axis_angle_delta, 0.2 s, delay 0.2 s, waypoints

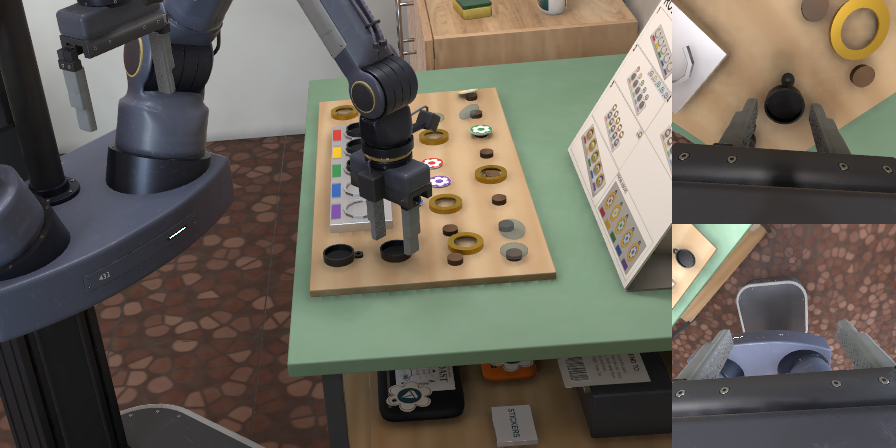R 335 -101 1133, 0 0 -100, 0 -100 0, 110. L 475 196 840, 0 0 -100, 99 -16 0, 54. Camera 1263 -812 1583, -58 65 -49, 78 62 -9

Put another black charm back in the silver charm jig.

right position: 0.0 0.1 0.0; rotation: -0.27 0.04 -0.96 0.2
left position: 0.0 0.0 -1.0; rotation: -0.30 -0.38 0.88 0.2; gripper: 3.8
